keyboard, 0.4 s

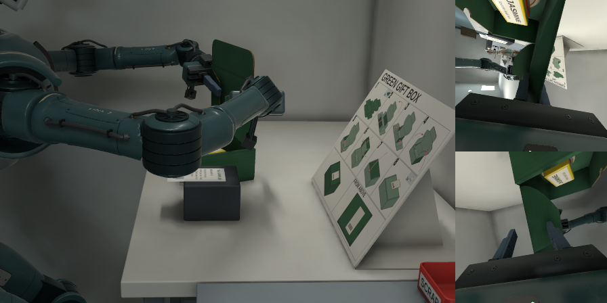R 61 314 1295, -4 35 94, -100 1 -5, 61. L -10 306 1452, 44 29 -85, 89 -3 45, 11. Base. Camera 487, 1 30 95, 100 -2 0

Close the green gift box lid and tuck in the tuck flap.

R> a8 r1 w28 q15 l1 x4 L> x5
